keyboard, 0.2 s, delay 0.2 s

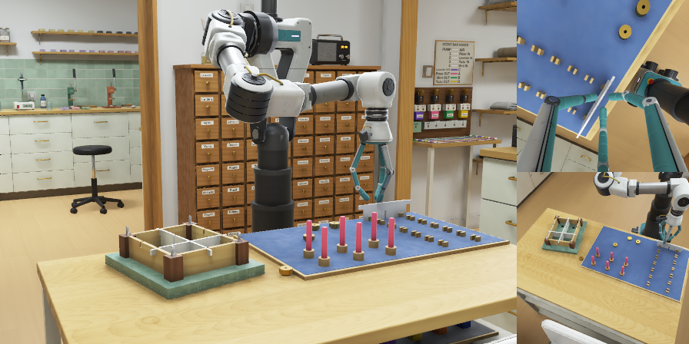R 310 311 1529, 0 100 0, -44 0 90, 24, tips 0 -19 199, 16 9 199, -16 10 199. Base. Camera 1145, 0 16 99, 100 0 0

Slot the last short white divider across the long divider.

> d1 f9 x1
